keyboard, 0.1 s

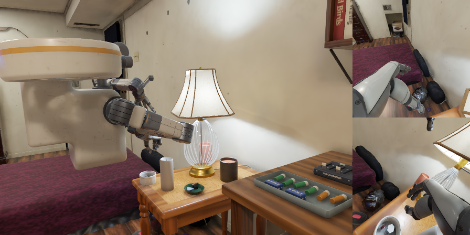R -139 364 1251, 4 95 31, 62 -27 74, 20, tips 15 29 124, 24 64 125, 7 64 125, -10 40 66, -22 39 59. L -161 172 1409, 47 83 30, 52 1 -85, 96, tips 15 12 123, 21 -106 124, 4 -106 125, -13 -107 122, -28 -104 102. Camera 1086, -1 15 99, 100 3 0

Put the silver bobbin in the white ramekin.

esc
